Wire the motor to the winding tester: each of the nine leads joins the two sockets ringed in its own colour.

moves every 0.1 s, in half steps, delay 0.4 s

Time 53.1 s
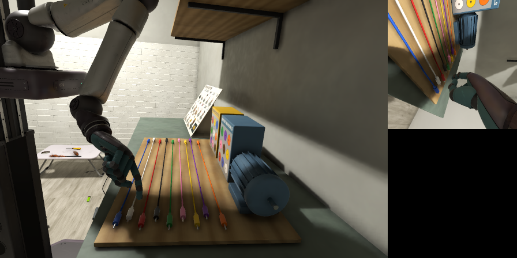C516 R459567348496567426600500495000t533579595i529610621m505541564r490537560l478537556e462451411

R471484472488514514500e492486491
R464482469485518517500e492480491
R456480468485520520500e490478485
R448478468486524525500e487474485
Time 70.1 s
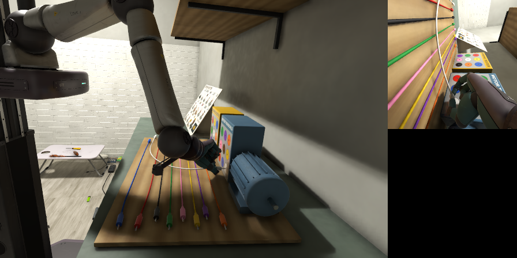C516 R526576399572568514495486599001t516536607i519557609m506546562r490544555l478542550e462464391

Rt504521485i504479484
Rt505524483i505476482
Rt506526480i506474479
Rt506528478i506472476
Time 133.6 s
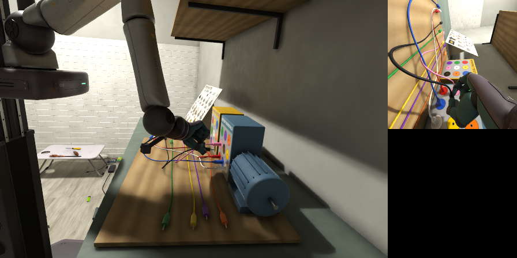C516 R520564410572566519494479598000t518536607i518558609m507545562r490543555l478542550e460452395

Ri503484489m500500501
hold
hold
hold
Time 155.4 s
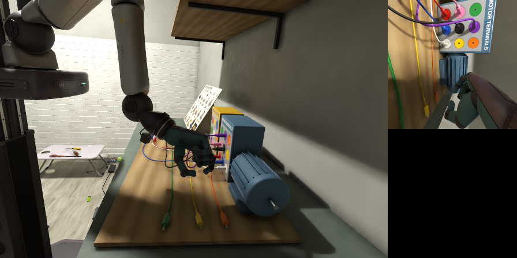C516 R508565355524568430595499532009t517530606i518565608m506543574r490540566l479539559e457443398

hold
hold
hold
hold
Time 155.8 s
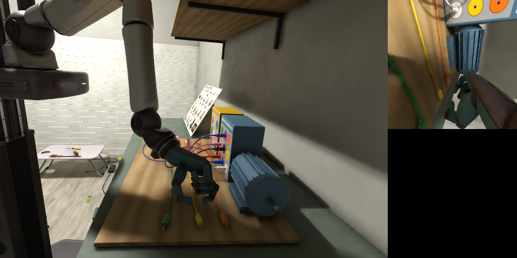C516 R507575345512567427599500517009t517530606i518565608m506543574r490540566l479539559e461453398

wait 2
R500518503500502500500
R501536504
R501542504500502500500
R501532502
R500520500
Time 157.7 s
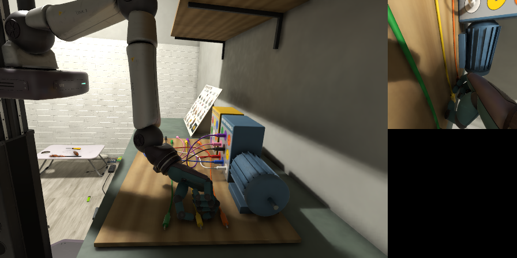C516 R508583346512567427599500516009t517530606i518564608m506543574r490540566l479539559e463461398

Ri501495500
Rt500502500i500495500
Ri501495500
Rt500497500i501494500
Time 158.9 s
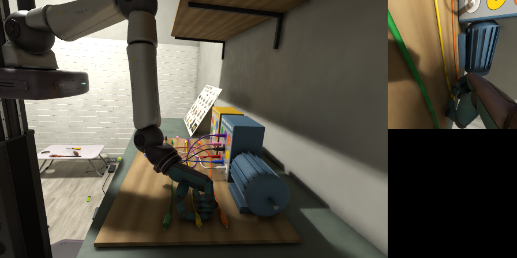C516 R509583346512567427599500516001t518534606i519556607m506543573r490540565l479539558e463461398

R497500500m500500497r500500497l500500498
R497494500
R495478503i506473476m500500497r500501497l500501498e494478499
R492454510t504527480i506474478m500500497l500501498e488456501
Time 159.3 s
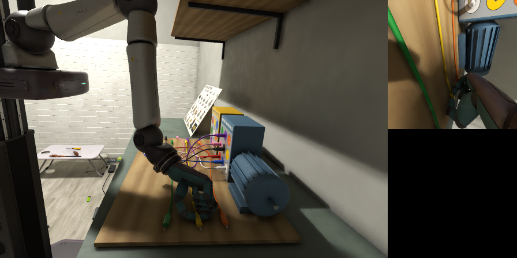C516 R508583346512567427599500516000t518535606i519557608m506543568r490540561l479540555e463461398

R489436527500488497500t503523484i505476482r500501497l500501498e482438498
R487432548501468494500t502519487i504480485m500500497l500501498
R489442561504450492500t502515491i503483489r500501498l500501498
R492456566506442491500t502517490i504483488m500501498
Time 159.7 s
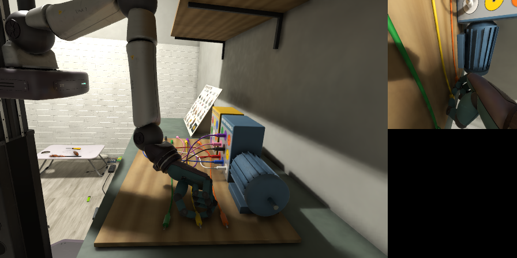C516 R508579347512567427599500516000t518536606i519557608m506543565r490541558l479541552e462458398

R494468565506440491500t502519487i504480485m500502499r499502499
R497476563506440491500t503522484i505478482m500502500
R498480560506440491500t504525482i506476480l500500501
R500484559509440492500t504527479i506474477m500500501
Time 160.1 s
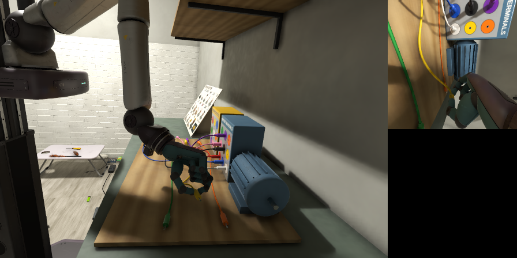C516 R507569356532567433592496540000t518535607i519557609m506544562r490542556l478542550e458447395

R500486556510438493500t504528478i507473476
R503490557510438493500
R504490555509438496500t504528478
R507492559509440496500
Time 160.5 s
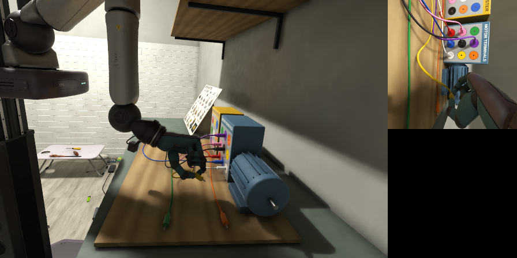C516 R508565369559567455568489572001t518535606i519557609m506545562r490543555l478542551e455445389

R511492561510440498500
R515494563510440498500
R527496567509440499500
R544500570509442499500t503526480i506475478
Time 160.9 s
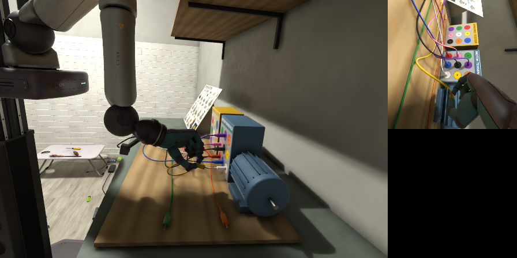C516 R510563379572566480541483590001t518536607i518557609m506545562r490543555l478542551e454446386

R553504563507454500500t503522484i506477482m500500499
R551506542506474501500t502519488i504480486m500501498r500501499l500501499
R539504521503490500500t501515491i503484489
Rt501514492i503485490m500500499
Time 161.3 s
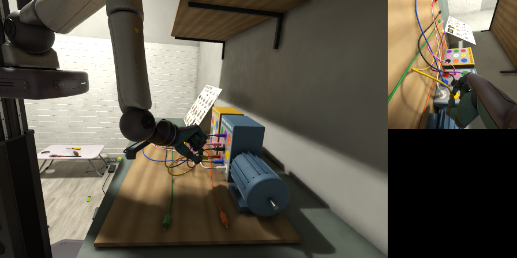C516 R515562392574566511506478597001t518535607i518557609m506545563r490543555l478542551e457452387

Rm500499501l501499500
hold
hold
Rm500500501r500500501l500500501
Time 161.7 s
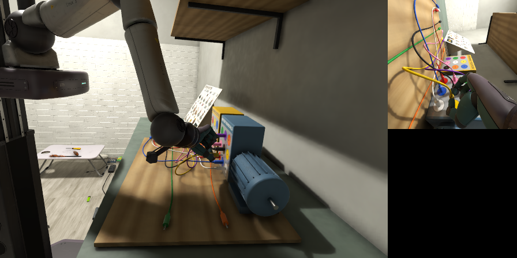C516 R522564398572566521494475597001t517535606i519557609m506546561r490544555l477543550e459457389

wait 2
R501498502500508497500
R507498503499514496500
R509498503499514496500
R509498503
R508498501
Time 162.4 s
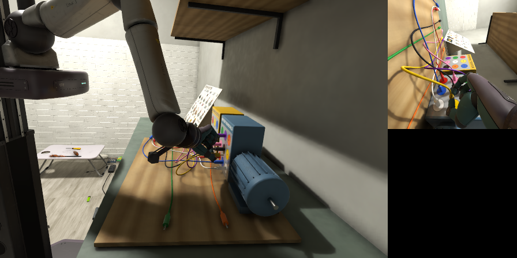C516 R523564398573566520495475597001t517535606i519557609m506545562r490544556l478542551e459457389

R510498500
R510498500
R510498500
Rt502516491i502484489l501500500
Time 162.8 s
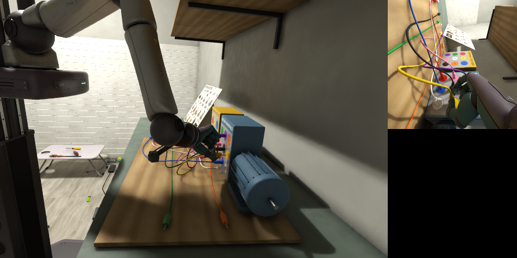C516 R525563399575564516501476597001t517535606i519557609m506545562r490544556l478542551e459456390

Rt503519488i503482487
Rt503522486i503480485
Rt504524484i504477482
R503498500t504526481i505475479
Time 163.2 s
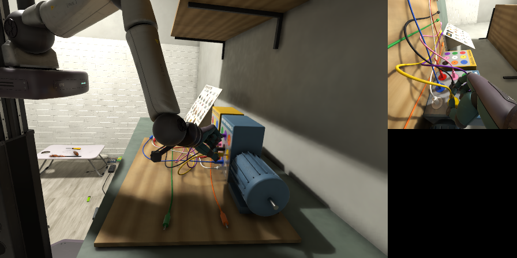C516 R526563399575564516501476597001t517535606i520556608m506545562r490544556l478542551e460456390

Rt504527480
R508498501t503525482i505477481
R513498501t503524484i505478483
R520498501t502522485i504479484
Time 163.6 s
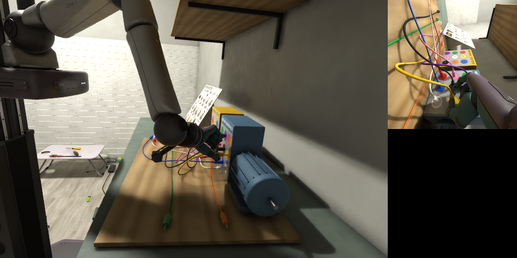C516 R526563399575564516501476597001t518535606i519557608m506545562r490544556l478542551e460457390

R524498500i504480486
R526500502t500521486
R521498502i504481487
R514498502t501517490i503486491
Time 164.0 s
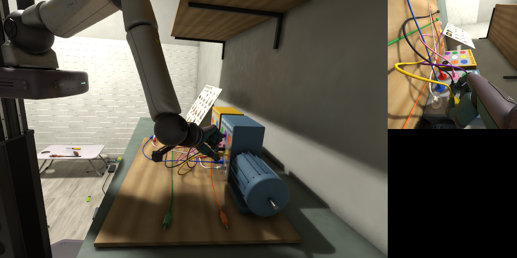C516 R526563399575565516501476597001t519535607i519557608m506545562r490544556l478542551e460457390

hold
hold
Rt502517489i504484490
hold
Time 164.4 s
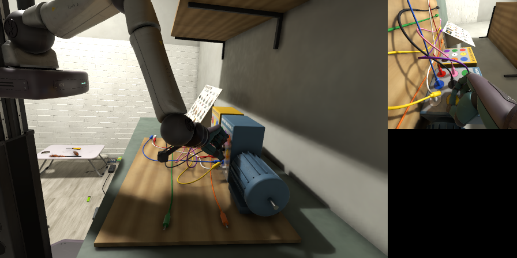C516 R531564399575564516501476597000t519540604i520551605m506545562r490544556l478542551e460458391

Rt502518488i504484489
Rt502517488i504485489m500500499r500500499
Rt501513492i503489493m500501498r500501498l500501498
Rt500508495i502493496m500501497
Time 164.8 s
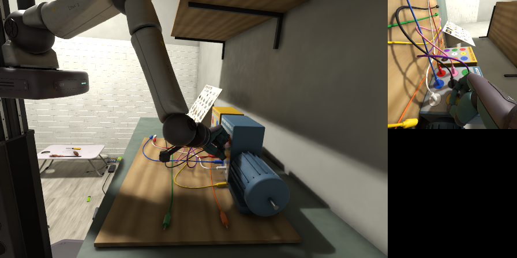C516 R531563399575564516501476597000t519541605i519550606m506545562r490544556l478542551e460458391

Rt499503498i501498499r500501498
R496498498t499500499i500501500
R482500488497498500500t499497500i500504501m500500502r500499501l500499501
R467504474494492499500t500492501i499511501m500498508r500498504l501497505
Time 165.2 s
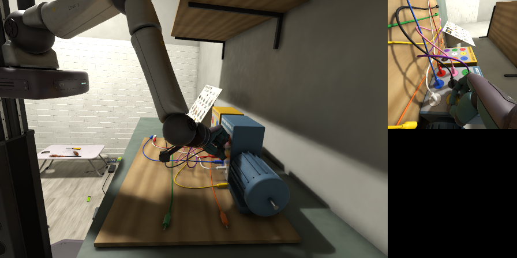C516 R531563399575564516501476597000t519540606i519550607m506546561r490544555l478543550e460458391

R458514454483480500500t499489501i498514501m500496511r500498509l502496510
R461526440473468499500t500491500m500499508r500498507l501497509
R479542434467462498500t500495500i499505500m500500506
R498552441468462496500m500501505r500500502
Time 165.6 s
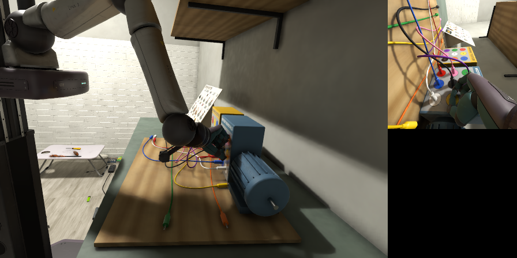C516 R530563398575564516500477597000t518539606i519553607m506546561r490543554l478543549e460458390

R510548462478472496500r500500502l500500501
R515534483i500499500
R510518498494496499500t500501500r500500502
hold
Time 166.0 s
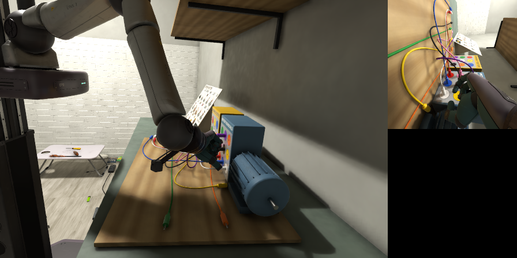C516 R524569388572566519481492598011t518529606i518566608m507544571r490541562l479539559e461464388

Ri500499500r500499501
Rt500501500r500499501
hold
hold
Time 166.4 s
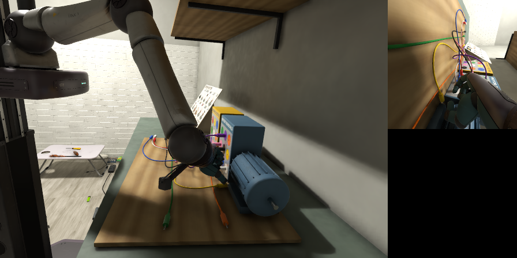C516 R527575385571567521472500596010t518529606i518565608m507544574r490541565l478539559e462470388

hold
R502512499501510502500
R506526498503520500500
R504536499503518500500
R503538500500510500500
R500528500
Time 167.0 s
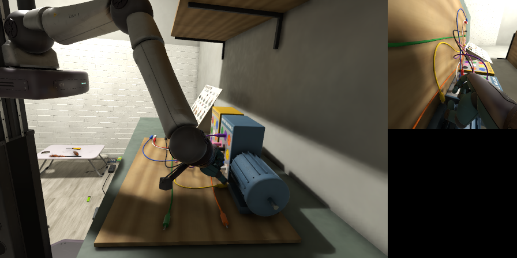C516 R527575384572567519474500596009t518530606i518564608m507544574r490540566l478539559e462470388

R500516500
R498506501
hold
hold
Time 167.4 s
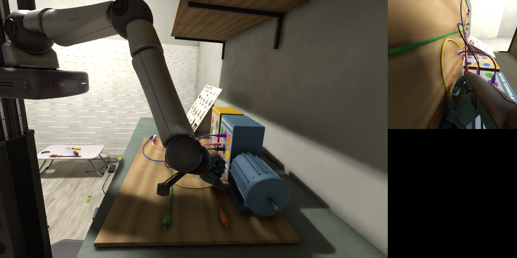C516 R528582384573567514481500598009t518530606i518564608m507544574r490540566l478539559e462474387

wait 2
Rt500504501i501495500
Rt500504500
Ri500495500
Rt500503500i500494500
hold
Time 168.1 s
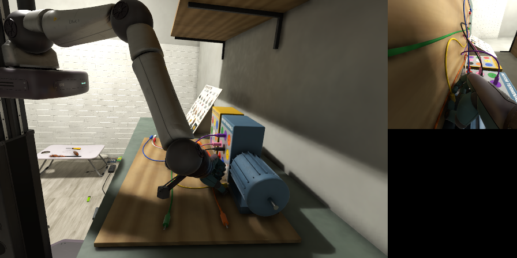C516 R528583384573567514481500598009t517530606i518564608m507544574r490540566l478539559e462475387

Rt500498500i501494500
Rt501502498i501494497
Rt502515490i503484489m500500497r500500498l501501498
Rt504526482i506477481r500500497
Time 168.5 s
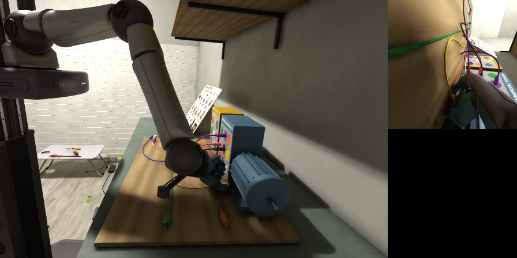C516 R528583385573567514481499598002t517534607i518559609m507544574r490540566l478539559e462475388

Rt504528480i506475479m500500497l501500497
Rt504528479i506473477m500500497r500500497l500500497
Rt504529478m500500497r500500497
Rm500500497l500500498
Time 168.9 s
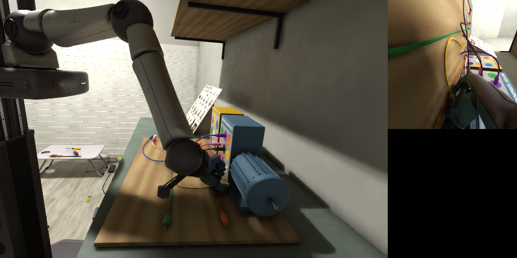C516 R528583384573567514481500598001t518534606i519557608m507544573r490540565l479539559e462475388

Rm500500497r500500497l501501498
R497498500
R497494500m500500497r500501497l500501498
R486482500
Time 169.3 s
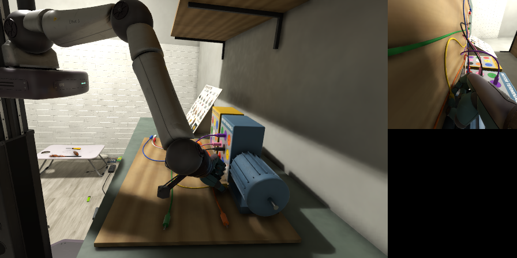C516 R528583384573567514481500598000t518536606i519558608m507544569r491540561l479539555e462475387

R466466500502502499500t503525481i506475479m500500497r499501498l500500498
R441448502507504500500t502521485i505478483m500500497r499501497l500501498
R420432504514508502500t502517489i504481487
R416422522521510505500t501513491i503485490m500501498r500501498l500501498
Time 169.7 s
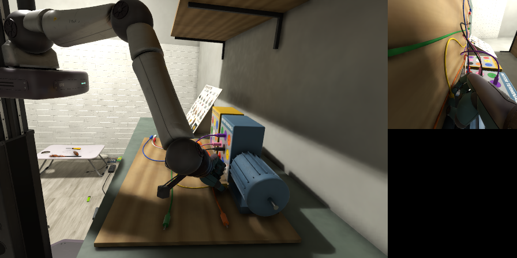C516 R528582384573567514481500598000t518536606i518558609m507544566r491541558l479541553e462473388

R427418546526512506500t502516489i504482488r500502499l500501499
R468434566528512505500t502519487i504480485r500502500
R528462571525512504500t503522485i505478483m500501500
R564490558519508503500t503525482i506476480m500500501l500500501
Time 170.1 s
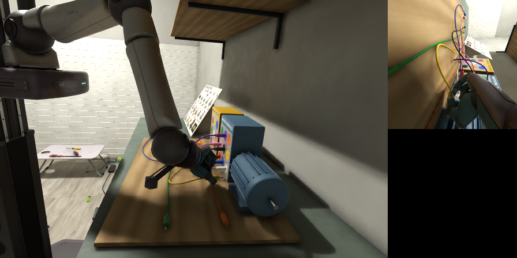C516 R515571385573567515486493599000t518535606i519557609m507544562r490542555l478542551e459460387

R567504536t503522486i505478484
R545506515t502519489i504481487m500500499r500501499l500500499
R519502503t502518489i504481488l500500499
Rt501516491i503484490m500500499
